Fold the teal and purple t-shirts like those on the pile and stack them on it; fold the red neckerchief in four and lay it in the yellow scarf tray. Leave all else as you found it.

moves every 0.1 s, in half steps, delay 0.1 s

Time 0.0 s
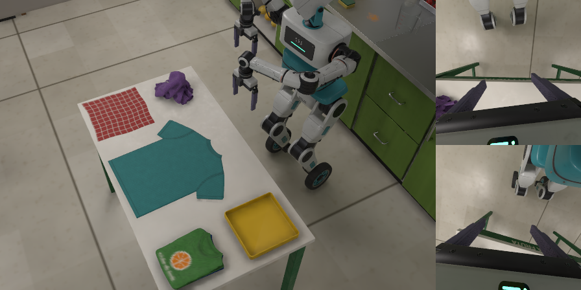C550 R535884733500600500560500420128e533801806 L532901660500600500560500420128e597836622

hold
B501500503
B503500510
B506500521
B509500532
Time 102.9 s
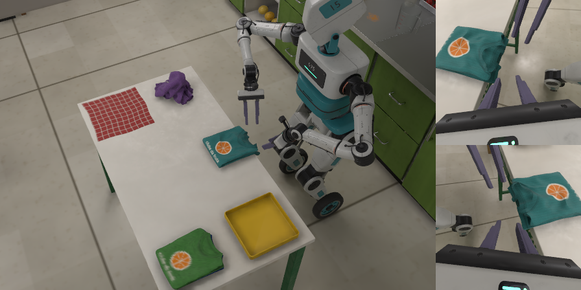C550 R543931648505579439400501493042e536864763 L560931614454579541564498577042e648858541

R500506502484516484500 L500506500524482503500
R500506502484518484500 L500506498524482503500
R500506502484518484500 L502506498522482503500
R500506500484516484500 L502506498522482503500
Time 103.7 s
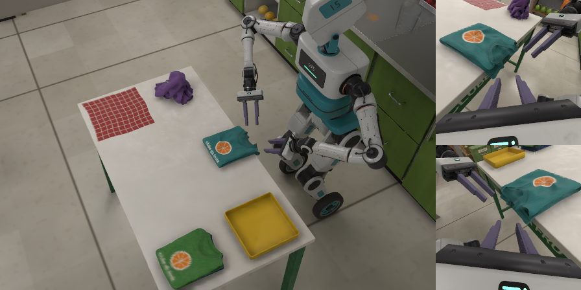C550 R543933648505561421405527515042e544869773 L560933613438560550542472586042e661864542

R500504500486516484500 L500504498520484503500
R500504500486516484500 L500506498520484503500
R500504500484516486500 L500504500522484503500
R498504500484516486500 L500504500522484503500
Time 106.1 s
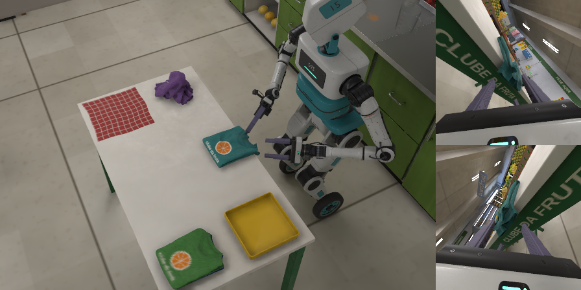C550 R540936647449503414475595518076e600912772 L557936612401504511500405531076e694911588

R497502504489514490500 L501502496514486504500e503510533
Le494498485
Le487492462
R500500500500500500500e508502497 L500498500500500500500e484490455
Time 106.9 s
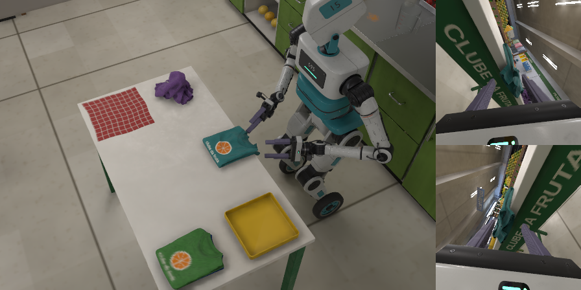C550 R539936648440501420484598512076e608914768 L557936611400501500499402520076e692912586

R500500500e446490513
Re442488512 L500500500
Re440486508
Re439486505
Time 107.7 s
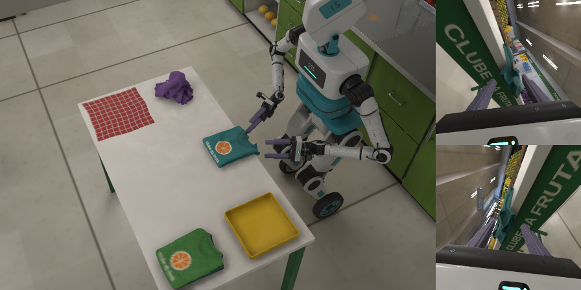C550 R539936648439500421485598512076e584910772 L557936611400501499499402518076e691912586

R495504507486522486500 L503504490520478503500
R495502507488518486500 L503504492516482502500
R497502506491514491500 L503504494512486502500
R499502504493510493500e526510489 L503504496510490501500
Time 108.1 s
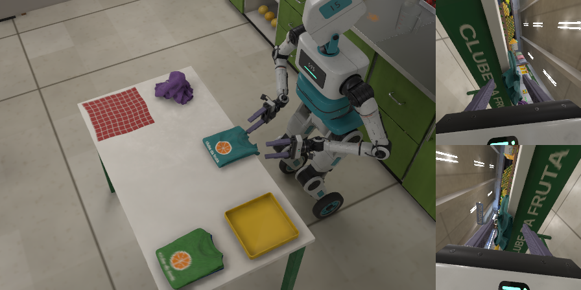C550 R538937649428500430497600503080e590914768 L558937609401500484499400504080e692915595

L502502498
R500500500
hold
hold
hold
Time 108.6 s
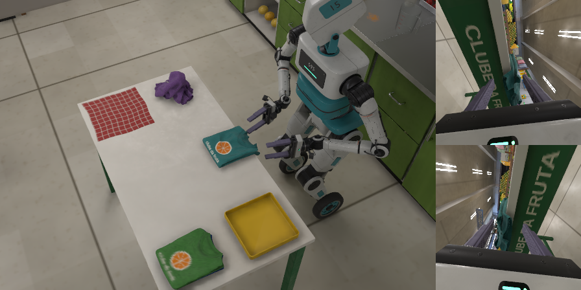C550 R538937650425500434500600500080e593915766 L559937609402500480500400500080e692916598

R491496491500500500504 L488496498500500500505
R482494481500500500512 L476492499500500500512
R475494476 L468492496
R471496474 L465494493
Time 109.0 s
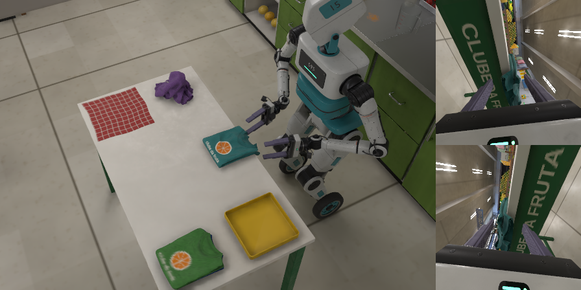C550 R536936647425500434500600500090e592916765 L555936608402500480500400500092e691917599

R470498471 L461496490
R467500473 L461500492500502500500
R471500478 L467500491
R478500483 L475500492
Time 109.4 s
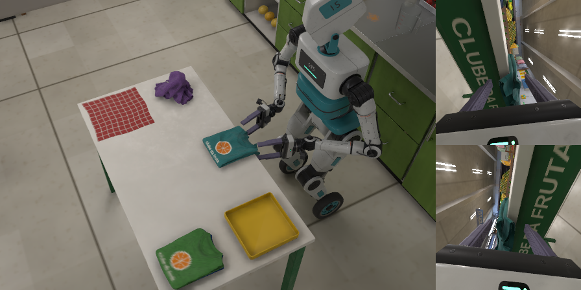C550 R529936641425500434500600500092e590919759 L547936607402500481500400500092e685920600

R489498490 L486500496
R496500497 L496500497
hold
hold
R500500500500500500490 L502500500500500500490
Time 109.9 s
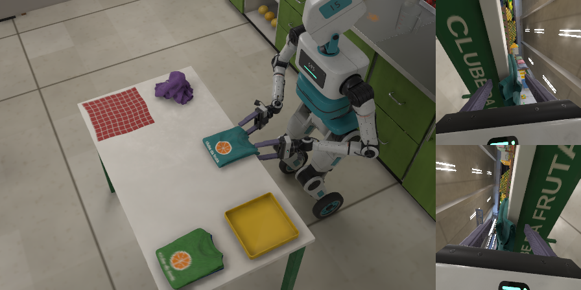C550 R526936639425500434500600500092e588919757 L544936606402500481500400500092e682921600

hold
R500498500500500500482 L502498500500498500482
R500494500 L500494500
R500492500500500500492 L500492500500500500490
R500492500 L500490502
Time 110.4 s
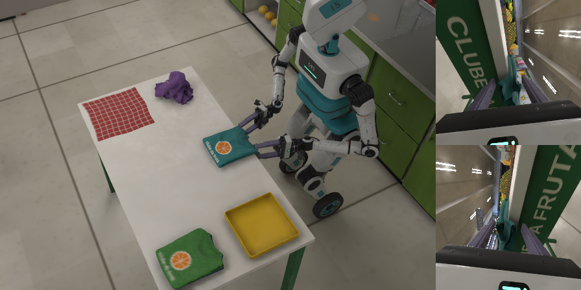C550 R526935639425500434500600500066e588919757 L544935606402500480500400500066e682921601

R500490500500500500492 L500490500500500500492
R500490500 L500490500
R500492500500500500492 L500492500500500500492
R500492500 L500492500
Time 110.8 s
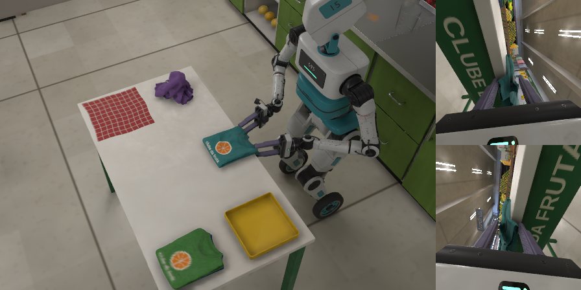C550 R526933639425500434500600500050e588919757 L545933606402500480500400500049e683921602

R500492500500500500494 L500492500500500500494
R500494500 L500494500
R500496500 L500496500
hold
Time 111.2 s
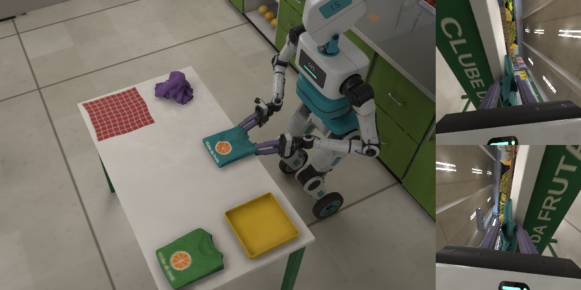C550 R526931639425500434500600500044e588919757 L544931606402500480500400500043e683921602

hold
hold
R500496500 L500498500
R500492500 L500492500
R500490502 L500490500
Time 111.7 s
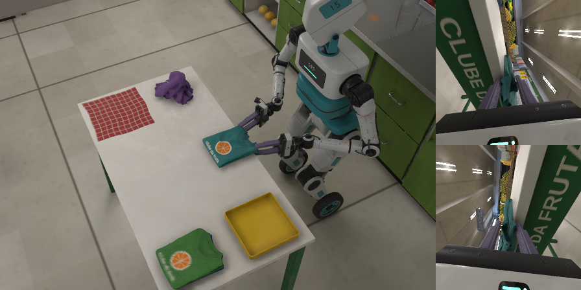C550 R526931639425500434500600500044e588919757 L544931606402500480500400500043e683921602

R500488502 L498490500
R500488500 L500488500
R502488500500502500500 L500488500
R502488500 L502488500
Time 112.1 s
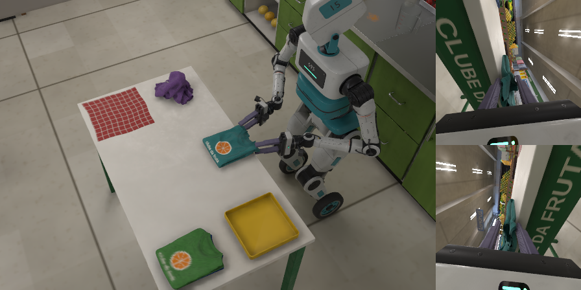C550 R526928640425500434500600500044e588919758 L544928606402500480500400500043e684921603

R500488500500500500500 L500488500
R498490500 L498490498
R498490500 L498488498
R496492497 L494490497
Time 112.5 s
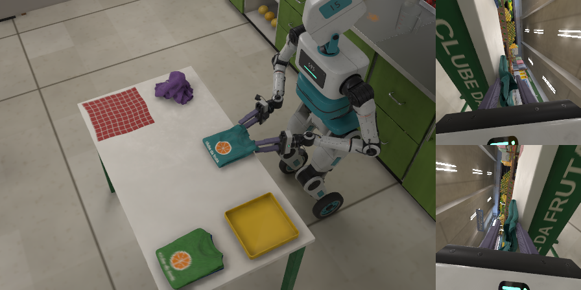C550 R526926640425500434500600500044e588919758 L544926606402500480500400500043e684921603

R493494495 L490494497
R491496493 L490498497
R491498493 L490500497
R491500495 L488502496
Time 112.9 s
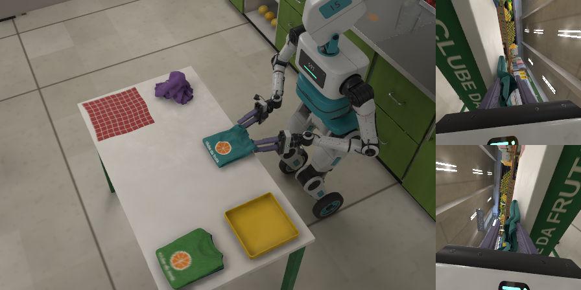C550 R525925638425500434500600500044e588919757 L543925605402500480500400500043e682922603

R491502495 L488502496
R493502495 L492500497
R496502497
hold
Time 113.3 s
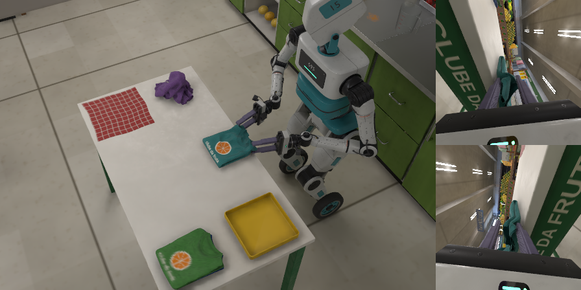C550 R523925637425500434500600500044e587919756 L541925604402500480500400500043e680922603

L500502500
hold
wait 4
R506502503 L506502503
R511506508 L514506504
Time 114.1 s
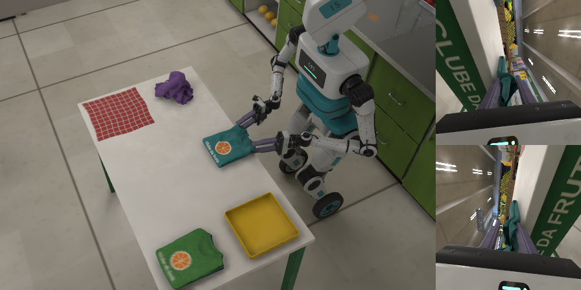C550 R523925637425500434500600500044e587919756 L541925604402500480500400500043e680922603

R513510508 L515508506
R511512508500500500494 L511510506500500502495
R509514505 L510512503
R507518505500500498487 L508518503500500498490
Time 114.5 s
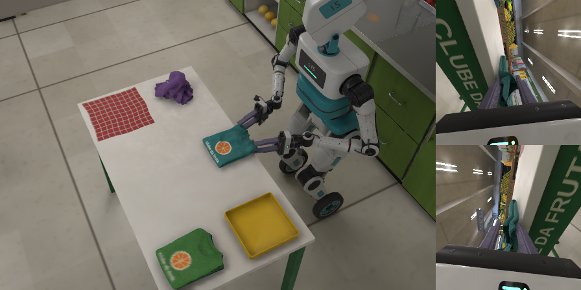C550 R525926639425499434499600500044e588919757 L543926605402499480501400500043e683922604

R507522505 L506516503
R507526505503500496481 L502512500502500500490
R504516503 L500508498
R502512502502500498494 L500506498500500500494
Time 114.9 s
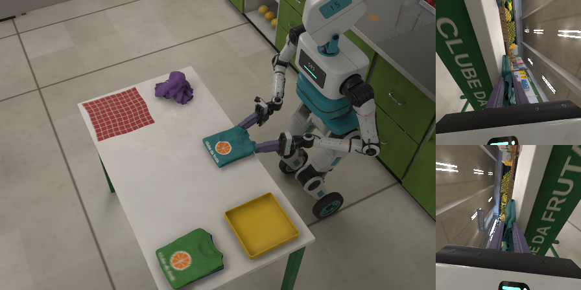C550 R526929639425499434499600499023e589919757 L544930606402500480501400500023e683922603

R502516502 L500506500
R498508500500500498491 L500506500500500500491
R498506500500500498491 L500506500500500500491
R498504500 L500506500500500500495
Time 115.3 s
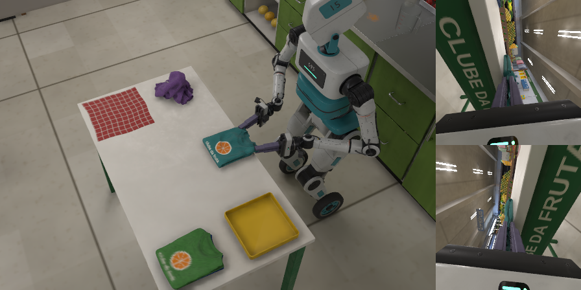C550 R527931640425500434500600500008e589919757 L544931606402499480501400500007e683921603

hold
hold
hold
hold
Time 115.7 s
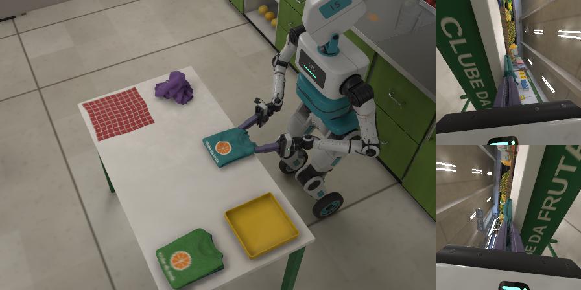C550 R526932639425500434500600500008e589919757 L544932606402499480501400500004e683921602

hold
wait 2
R502498500500500500506 L500496502498500498510
R502494500500500500520 L500492502498500498524
R500490500 L500488500
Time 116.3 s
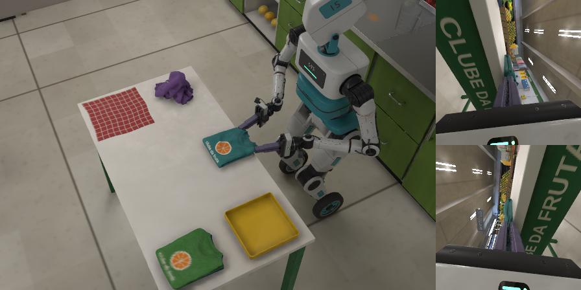C550 R527931639425500434500600500008e589919757 L544931606402500480500400500004e683922603

R500486500502500500534 L498484498500500500532
R500484500 L498484498500500498500
R498484500503500496527 L498484500503500496512
R496486499506500489500 L498484498505500491500
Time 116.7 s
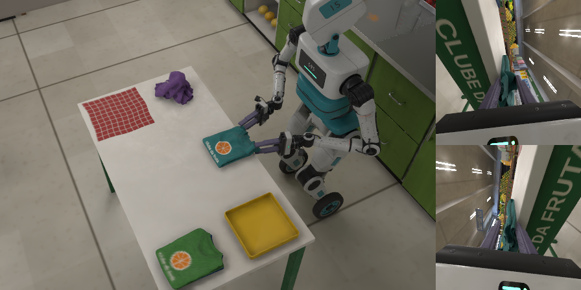C550 R526928639425501434501600501052e589919758 L544928606402501480498400500052e684922604

R494488499509500481500 L497484495510500483500
R494492497511502477500 L492490497514500476500
R493496495512500473500 L492500499514500472500
R495500495514500472500 L492506499514500472500
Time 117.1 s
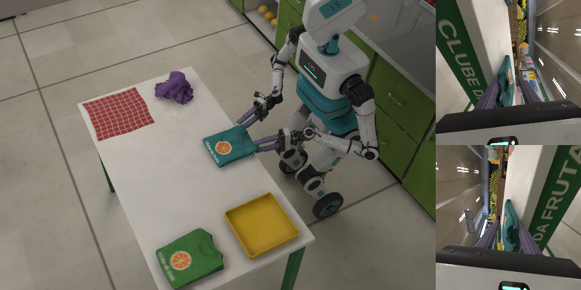C550 R525926639426517435515599508054e586919758 L543925605403517481484402492054e680921596

R494502497514500472503 L494504497514500472500
R495504495514500470500 L494504497514500470500
R492504497514500470500 L494506499514502470500
R494504497514500474500 L494504499514500474500
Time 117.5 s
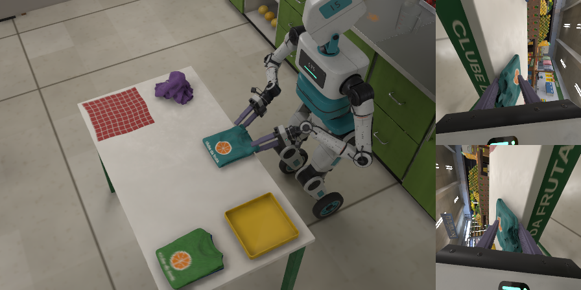C550 R524926638432539438536591518054e576917754 L542926604410540483463409482054e670919586

R496504497514500476500 L494502497514500476500
R498504498511500479500 L496502497511500479500
R498502498506498487500 L496502497506500485500
R498500498503500492500 L498502500
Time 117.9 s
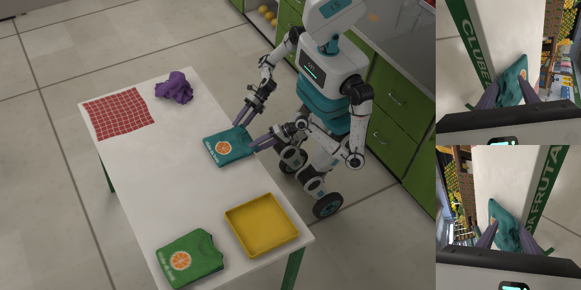C550 R523927638440555442551582526057e568916748 L541927604418556488448418475054e659918581

hold
R500500500500500500500 L500500500502500500500
L500500500
hold
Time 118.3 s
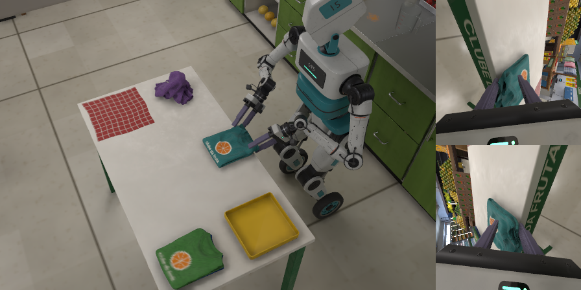C550 R523927638441557442553581526057e566915747 L541927604419557488447419474054e657918581

R500502500500500500491 L500500500500500500494
R502504500 L502502500
R506506501498500500483 L506506503500500502486
R506508501 L506508503
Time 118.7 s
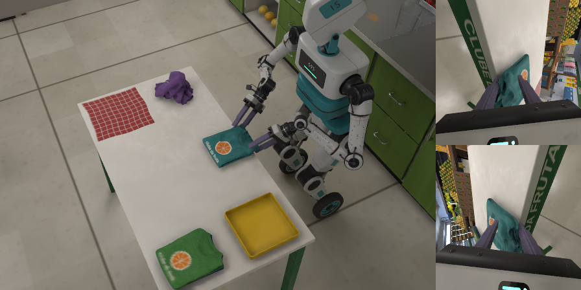C550 R523927638441557442553581526047e567915747 L541927604419557488447419474048e657918581

R504508503500500500492 L504506501498500500492
R504508503 L506508501
R506508503500500500493 L506508503500500500492
R506506503 L506508503
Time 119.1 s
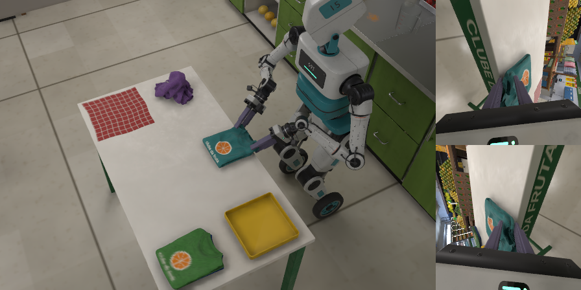C550 R524929638441557442553581526024e568916748 L542929605419557488447419474024e659918581

R504506503500500500492 L504508503500500500492
R504506503 L504508503
R506508503500500500492 L504508503500500500492
R506508503500500500492 L506508503500500500492
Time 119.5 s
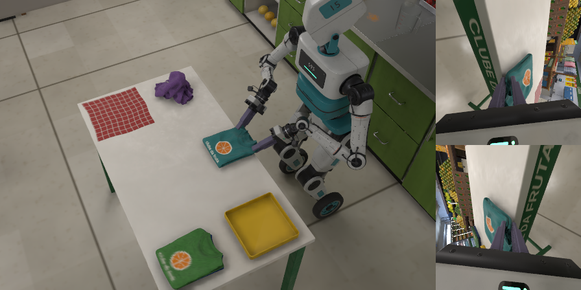C550 R525931639441557442553581526009e569916749 L543930605418557488447419474008e661918582

R504508503 L506506503
hold
R502502500 L500502500
L500502500
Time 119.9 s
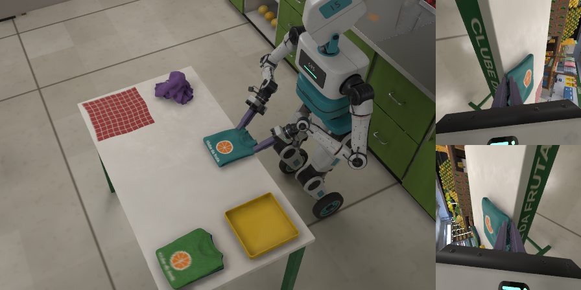C550 R526932639441556442552581526009e570916750 L544931605418557488447419474008e662919582

hold
hold
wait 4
R500492500 L500492500
R498484500 L498482500
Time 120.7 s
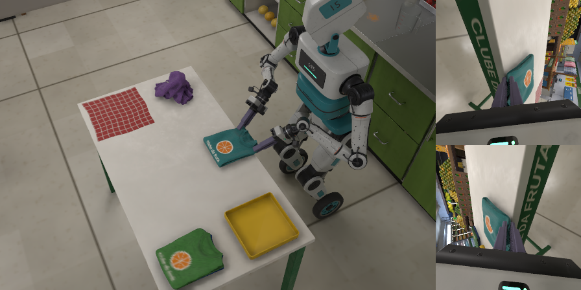C550 R526932639441557442553581526009e570916750 L544932605418557488447419474008e662919582

R498474500500500502500 L498474498500500502500
R496466497 L496466497
R494456497497500504500 L496456497499500504500
R492448497497500504500 L492448497
